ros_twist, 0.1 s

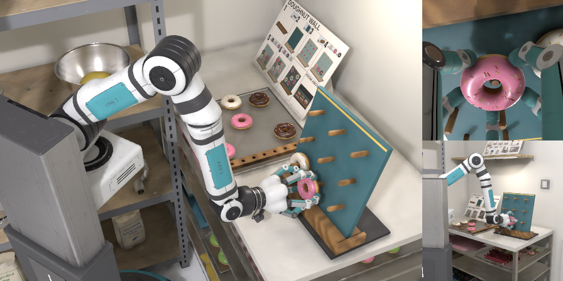R 357 -508 131, 83 -50 -23, 41 28 87, 69, tips 0 -42 146, 40 -13 147, 25 35 147, -25 34 146, -40 -13 146. Base. Camera -563 -835 1146, 62 43 -66, 54 -84 -3

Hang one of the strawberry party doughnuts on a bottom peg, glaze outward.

twist: {linear: {x: 0.064, y: -0.043, z: -0.014}, angular: {x: 0.00, y: 0.00, z: 0.00}}
gripper: {position: 0.055}
thumb: {thumb_x: 0.000, thumb_y: 0.000, thumb_z: 0.000}
index: {index_x: 0.000, index_y: 0.000, index_z: 0.000}
middle: {middle_x: 0.000, middle_y: 0.000, middle_z: 0.000}
ring: {ring_x: 0.000, ring_y: 0.000, ring_z: 0.000}
little: {little_x: 0.000, little_y: 0.000, little_z: 0.000}
cmd_vel: {linear: {x: 0.000, y: 0.000}, angular: {z: 0.00}}
